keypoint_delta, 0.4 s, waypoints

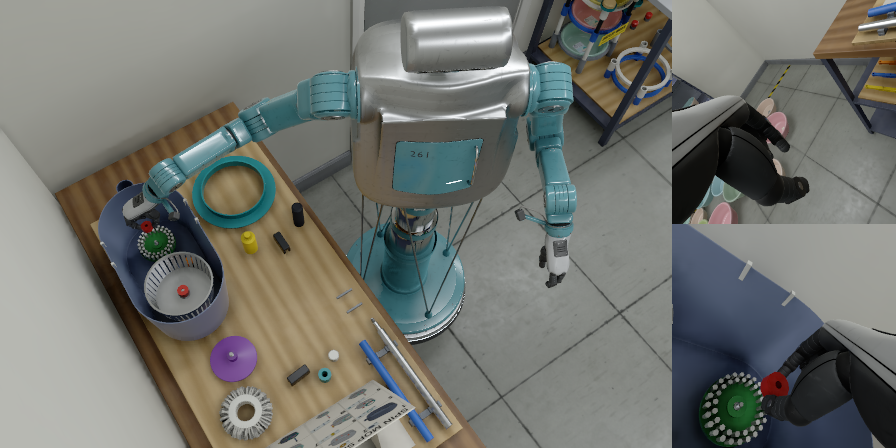R -531 1608 833, 1 100 0, -99 1 -15, 13, tips 16 28 124, 15 67 125, 7 45 63. L 502 1587 677, 0 100 0, -17 0 99, 22, tips 15 -21 124, 15 -72 125, 6 -43 74. Base. Camera 1775, -1 89 46, 100 2 0

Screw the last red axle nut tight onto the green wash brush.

R498555501486501498512501505t500510497i502489497m500500500 L500500500t500500500i500500500m500500500 B500500500
